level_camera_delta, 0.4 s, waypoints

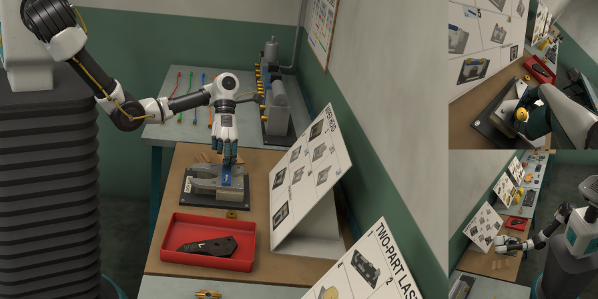R 69 683 1387, 0 100 0, 9 0 -100, 22, tips 15 27 124, 23 64 125, 6 65 125, -10 43 55, -22 42 51. Base. Camera 764, 4 42 90, 100 -9 0

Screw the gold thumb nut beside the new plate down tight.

R500500500501429500510t500494500i500507500m500507500r500500501l500500500 B500500500
